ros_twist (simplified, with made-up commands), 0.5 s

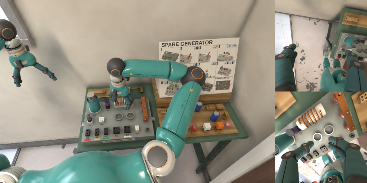R 410 -141 973, 0 -1 -100, -58 -82 1, 39, tips 0 -28 145, 12 27 146, -12 28 146. L 507 216 1109, 0 0 -100, 0 -100 0, 126, tips 0 75 145, 12 -74 147, -12 -74 147. Base. Camera -87 -134 1621, 65 -11 -75, -18 -98 -1

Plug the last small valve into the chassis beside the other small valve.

right_twist: {linear: {x: -0.002, y: -0.274, z: -0.020}, angular: {x: 0.01, y: 0.00, z: 0.00}}
right_gripper: {position: 0.039}
right_thumb: {thumb_x: 0.000, thumb_y: 0.000, thumb_z: 0.000}
right_index: {index_x: 0.000, index_y: 0.000, index_z: 0.000}
right_middle: {middle_x: 0.000, middle_y: 0.000, middle_z: 0.000}
left_twist: {linear: {x: 0.000, y: 0.000, z: 0.000}, angular: {x: 0.00, y: 0.00, z: 0.00}}
left_gripper: {position: 0.126}
left_thumb: {thumb_x: 0.000, thumb_y: 0.000, thumb_z: 0.000}
left_index: {index_x: 0.000, index_y: 0.000, index_z: 0.000}
left_middle: {middle_x: 0.000, middle_y: 0.000, middle_z: 0.000}
cmd_vel: {linear: {x: 0.000, y: 0.000}, angular: {z: 0.000}}
